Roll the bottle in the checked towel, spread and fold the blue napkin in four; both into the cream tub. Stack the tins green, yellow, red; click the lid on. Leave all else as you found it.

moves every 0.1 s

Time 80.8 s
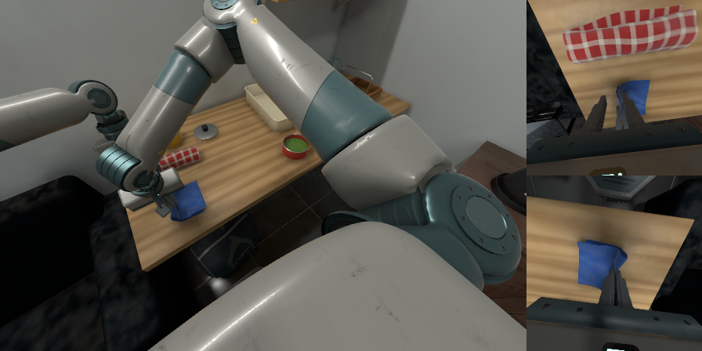C554 R428627317485597521417500445003e491522354 L414617329516596477583500556036e366542269 E466554

R502433500 L453464493
R504429502 L460472492500500500503
R509436505500505499500 L473481491500497501500
R513449507499512499500e520467496 L484488490500493503504
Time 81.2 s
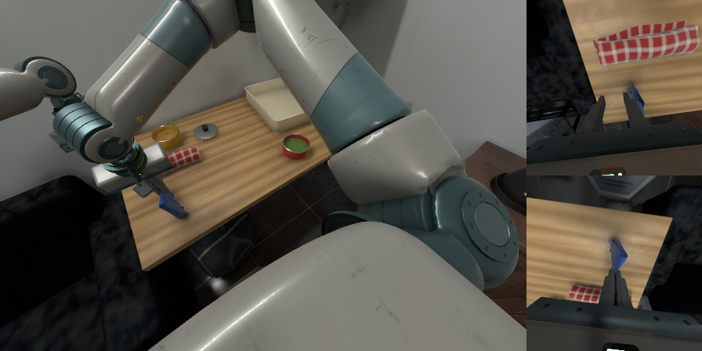C554 R429606317485597522416500445003e498508353 L401607328516596477583500556042e362537263 E466554

R517461509499518499500 L492491484499487504500
R518470511499523499500 L495492479499482505504
R520474512499525499500 L496491475500478506500
R522476513499526499500 L496491474500476506504e487488474
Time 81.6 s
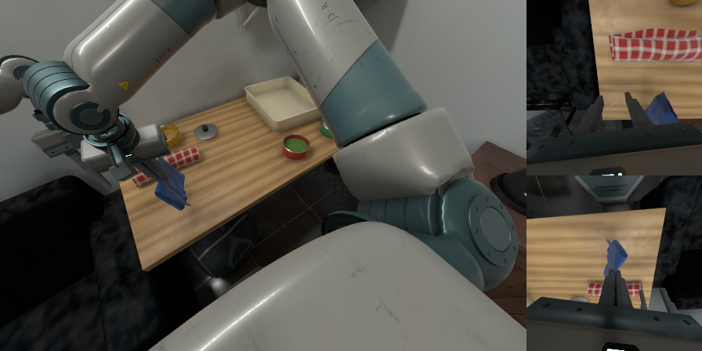C554 R433597320490597523408500461003e503500352 L398605323515597479574503567050e358535256 E466554

R523477514499525499500 L496490473500475506500
R524478514499525499500 L496490473499475506505
R524478515499526499500 L496490472499475506500
R524478514499526499500 L496491472499475506504
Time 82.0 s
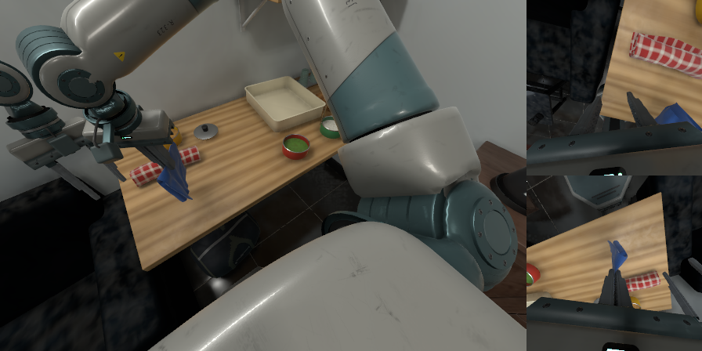C554 R441589325498597523400500491003e510496352 L396602314513598483550508586059e354530247 E466554

R523478515500526499500e518485498 L496490472500475506500
R524478514501526499500e517483496 L496490472500475506504
R524478514502525499500 L496490472500476506500
R524477514503525499500 L496491472499476506505e494487474
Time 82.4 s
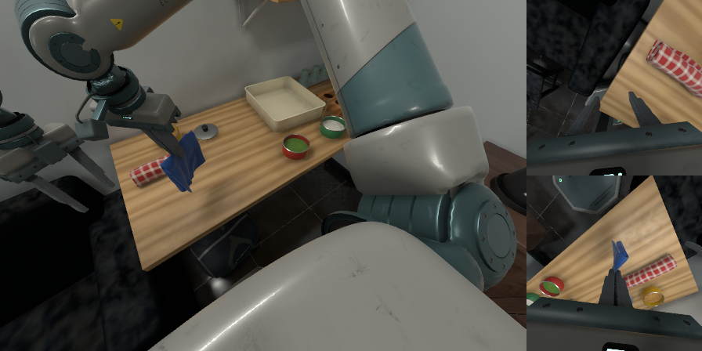C554 R448582330506597523402501520003e516490352 L395599305511599487525510596067e350527238 E466554

R524478515503525499500 L496491473499476506500
R523478515503526499500 L496490473500475505504
R524478515503526499500 L496490472500475505500
R523478514503525499500 L496490472501475504504
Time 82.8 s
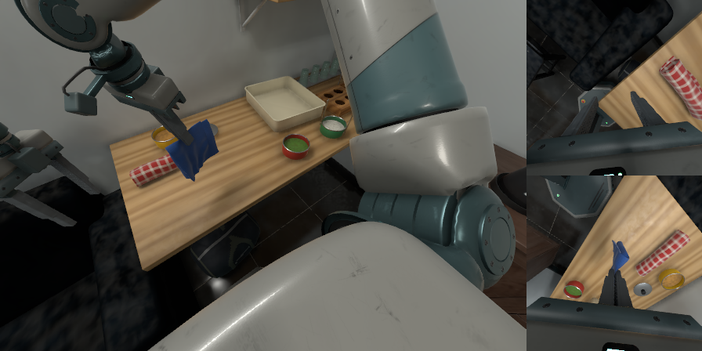C554 R455575335513597523411501546003e521486350 L393596297508599490497511599076e348523229 E466554

R521481512503522499500 L496490472501475503500
R517484509503518499500e510490495 L496490473501475503504
R512489506502512499500e506493496 L496490473501474503500
Re502495497 L496491473501474503505
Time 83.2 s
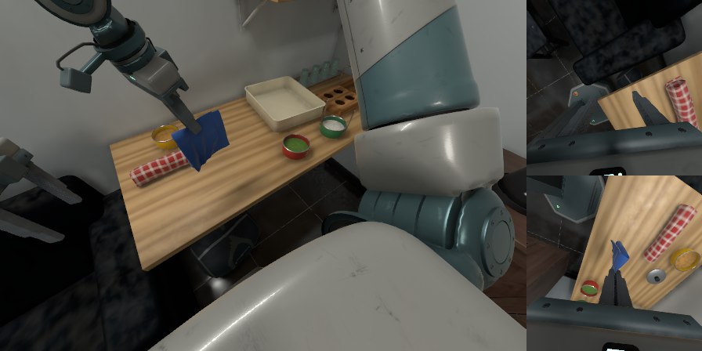C554 R460570338519596522423500563003e525482349 L391593289507600493470509595085e346522218 E466554

L496491472501475503500
L496491472501475503504
L495490473502475504500e499495468
L496490473502475504504e500495469
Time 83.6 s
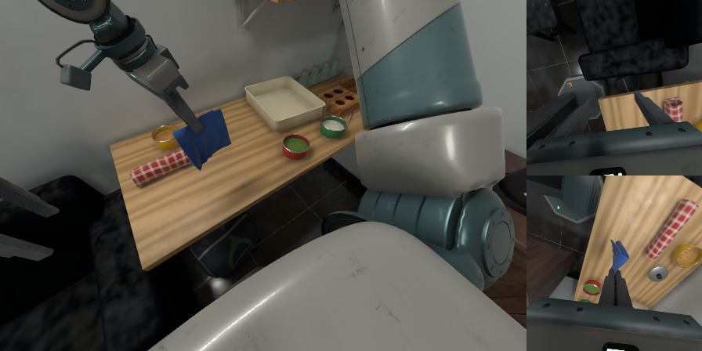C554 R461570338520595522424500565003e525481348 L389591280505600497445505583094e346521208 E466554

L496490473502475504500e501496469
L496491473501475503500
L496492476501478502500
L497493481500483502500
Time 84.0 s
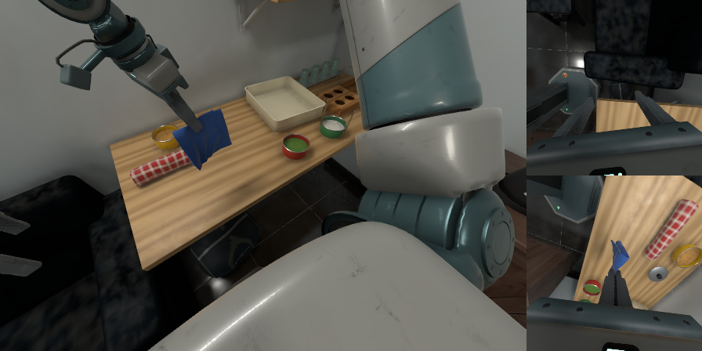C554 R461570339520595522424500565003e525481348 L388588273502600500426502568098e346520198 E466554

L499495487500489501500
L500497493500494501503
hold
hold
